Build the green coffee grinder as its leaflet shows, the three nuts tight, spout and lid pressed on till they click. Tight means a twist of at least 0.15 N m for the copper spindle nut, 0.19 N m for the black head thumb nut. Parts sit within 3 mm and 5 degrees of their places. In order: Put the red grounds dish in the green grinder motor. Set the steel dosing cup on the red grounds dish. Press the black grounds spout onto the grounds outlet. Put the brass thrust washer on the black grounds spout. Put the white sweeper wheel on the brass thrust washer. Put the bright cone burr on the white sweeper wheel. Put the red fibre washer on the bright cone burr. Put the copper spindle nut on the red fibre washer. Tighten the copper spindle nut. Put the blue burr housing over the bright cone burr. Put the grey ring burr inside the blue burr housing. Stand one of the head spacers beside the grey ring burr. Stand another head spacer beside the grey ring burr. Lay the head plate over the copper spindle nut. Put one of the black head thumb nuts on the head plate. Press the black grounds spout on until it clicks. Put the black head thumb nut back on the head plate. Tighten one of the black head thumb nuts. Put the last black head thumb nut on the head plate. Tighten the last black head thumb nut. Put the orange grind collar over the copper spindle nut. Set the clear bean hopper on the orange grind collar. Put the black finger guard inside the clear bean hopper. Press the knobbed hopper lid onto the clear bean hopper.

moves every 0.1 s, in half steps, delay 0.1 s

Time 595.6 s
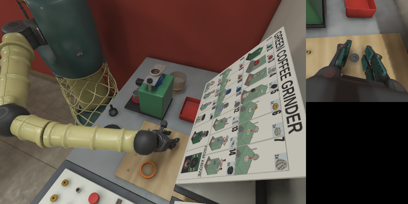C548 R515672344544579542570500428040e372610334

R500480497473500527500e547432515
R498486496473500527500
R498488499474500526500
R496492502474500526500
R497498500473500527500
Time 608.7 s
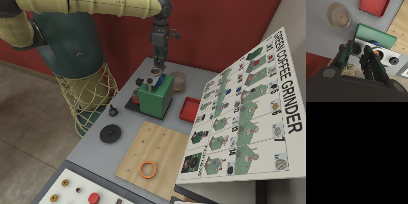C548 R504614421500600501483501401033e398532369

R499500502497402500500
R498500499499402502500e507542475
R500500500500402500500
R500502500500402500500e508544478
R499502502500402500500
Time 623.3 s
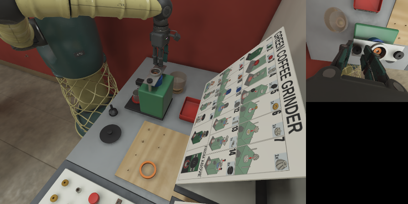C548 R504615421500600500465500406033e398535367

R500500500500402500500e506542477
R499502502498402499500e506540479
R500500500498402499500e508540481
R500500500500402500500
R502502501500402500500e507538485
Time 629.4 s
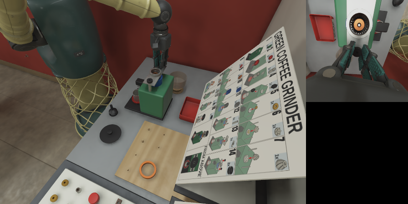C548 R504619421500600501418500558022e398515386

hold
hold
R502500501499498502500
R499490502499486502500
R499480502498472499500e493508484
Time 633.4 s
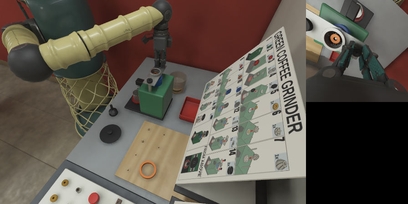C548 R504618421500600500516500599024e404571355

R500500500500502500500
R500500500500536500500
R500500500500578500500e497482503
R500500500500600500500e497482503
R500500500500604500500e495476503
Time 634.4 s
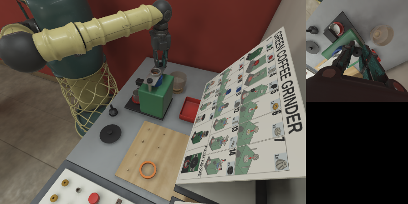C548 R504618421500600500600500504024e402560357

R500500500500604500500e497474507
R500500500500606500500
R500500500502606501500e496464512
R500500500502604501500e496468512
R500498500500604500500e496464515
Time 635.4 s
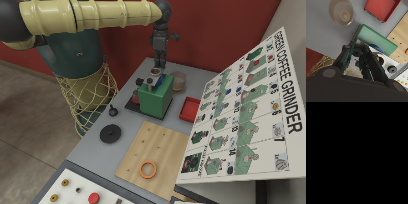C548 R504618421500600500463500407024e400540365

R500498500500604500500
R500498500500604500500e496454530
R500498500500604500500
R500498500500604500500e497452536
R500498500500604500500e497454539
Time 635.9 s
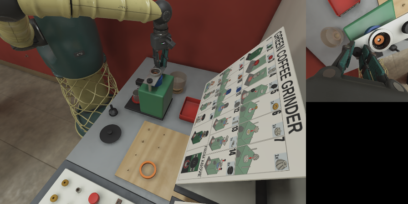C548 R504619421500600500402500480023e399528373

R500498500500606500500e498450544
R500498500500602500500e500450548
R502498501500568500500
R500498500500526500500
R500498500500506500500
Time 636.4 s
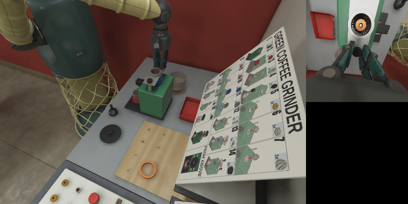C548 R504619421500600500418500557023e398518383

hold
R500498500500500500514
R502498501500498500510
hold
hold
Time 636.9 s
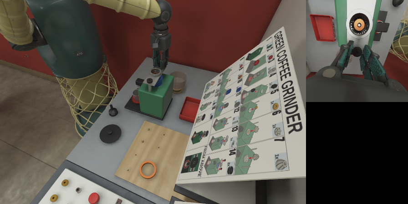C548 R504618421500600500418500557034e398518383

hold
R498490499500488500500e496506492
R498478499500472500500e494510485
R500480500500442500500e497522472
R500492503499412502500e503540461
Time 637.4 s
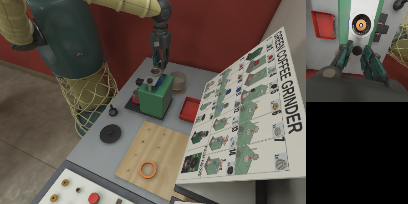C548 R504615420500600500410500544034e397520379

R500502500499398502500e504550457
R501502498500394500500e504552457
R500500500500394500500e503550461
R500500500500394500500e505548465
R500502500500394500500e505548468
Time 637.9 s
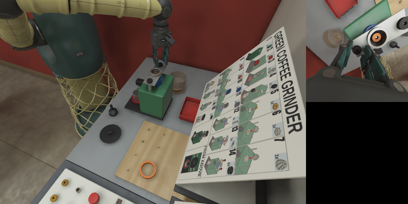C548 R504615421500600500413500450034e398534368

R500500500498394499500e505546471
R500500500498394499500
R500500500500394500500e506544479
R500502503500394500500e509550479
R502502501500392500500
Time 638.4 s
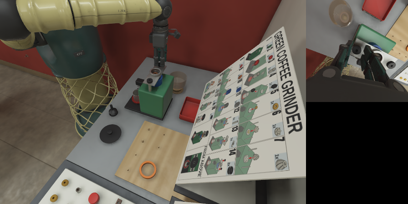C548 R504615421500600500496500400034e400546361

R500500500500392500500e507538485
R499500502499396502500e507542485
R500510500498418499500
R500522500498446499500
R499518502500474500500e502518494
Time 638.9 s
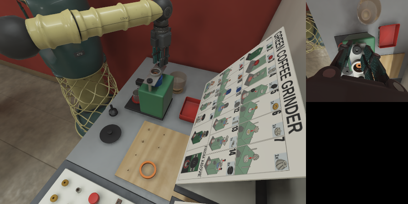C548 R504617420500600500575500434034e401555358

R499508502500492500500e503512497
R500502500
R500500500500500500467
hold
hold
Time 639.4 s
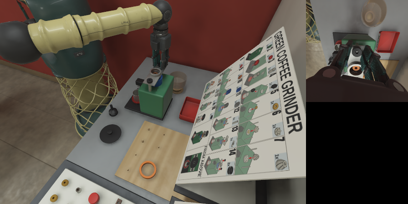C548 R504618421500600500580500440025e402557358

hold
R500500500500504500500
R500500500500536500500
R500500500500576500500e498476509
R500500500500596500500
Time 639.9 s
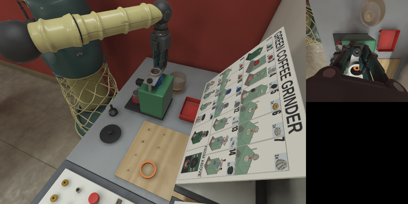C548 R504618421500600500567500426023e401554359

R500500500500602500500e497468513
R500500500500602500500
R500500500500602500500e496460517
R500500500500602500500e496462517
R500500500500602500500
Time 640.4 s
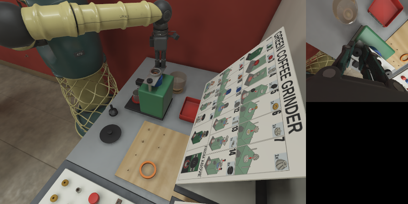C548 R504618421500600500478500403023e400544363

R500500500500604500500e496456525
R500500500500602500500
R500500500500482500500e500504497
hold
hold
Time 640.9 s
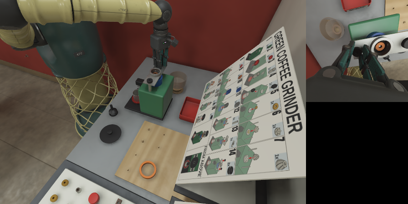C548 R504618421500600499436500424023e399539366

hold
hold
R500500500500498500514
R500500500500498500507
hold
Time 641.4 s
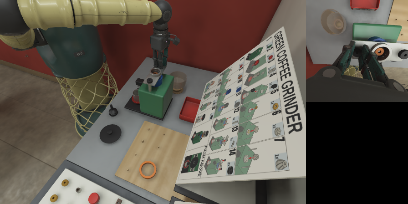C548 R504619421500600500441500419035e400539365

hold
hold
hold
R500484500
R501470498
R506466487
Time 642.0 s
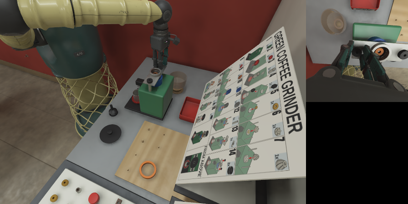C548 R504616420500600500441500419029e399538366

R509470469500498500500e494500495
R518470443500496500500e492508488
R524472422500496500500e491512485
R520480408500492500500e488514480
R512494402500488500540e483520473
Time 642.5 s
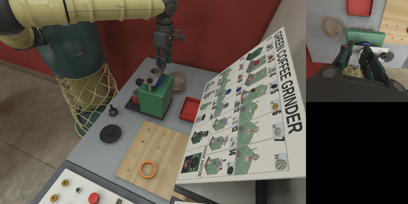C548 R509608406500600500444500417029e396539362

R503508397498488499540e479526468
R497518398498488499540e478528467
R492524401498486499535e476530466
R489532404499484502500e478534467
R487542408499482502500e478538467
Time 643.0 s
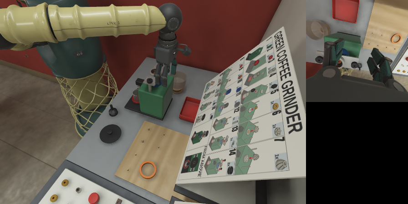C548 R508612379500600500455500411088e390548353

R485552413498482499500
R482558417498480499500
R477564423500480500500e474540469
R478568426498482499500e472546467
R476568427498482499500e475546470
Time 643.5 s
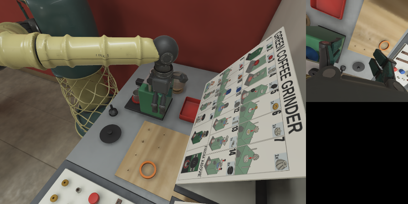C548 R503628356500600501472501404087e383559344

R475568426499482502500e473546473
R475568426499482502500e478544477
R475568426498482499500e478542477
R476566427498484499500e478540480
R475568426500484500500e479546481
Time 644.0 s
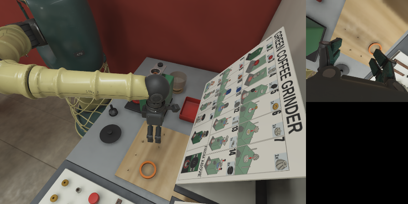C548 R496646335500600500489500401087e377572338

R475568429500484500500e483546483
R475566429498484499500e484542485
R476562434498486499500e484538487
R480554448498488499500e493538489
R488548464499490502500
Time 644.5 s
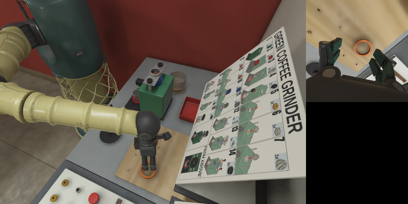C548 R490664316500600501504501400087e373584334

R493536479
R497524495498498499500
R500510500
hold
hold
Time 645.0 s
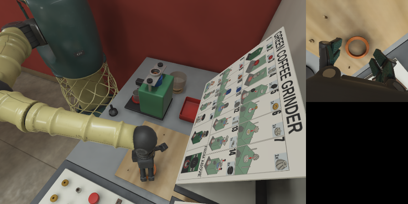C548 R488672312500600500508500400087e373586334

hold
R500510500
R501520498
R503526500
R502524501
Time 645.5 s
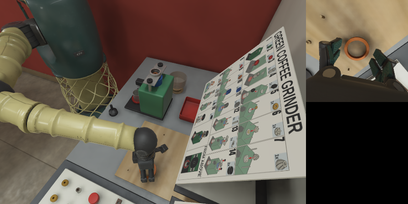C548 R489675312500600500507500400087e374588334

R500520503e503516500
R500514500e498516499
R500508500e498510499
Re500500500
hold
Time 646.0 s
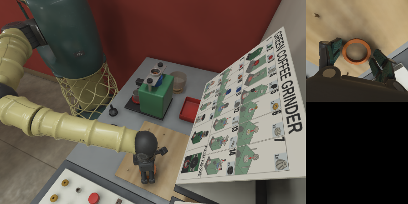C548 R489679312500600500507500400087e374591334

R500498500500500500474
R500500500
hold
hold
hold
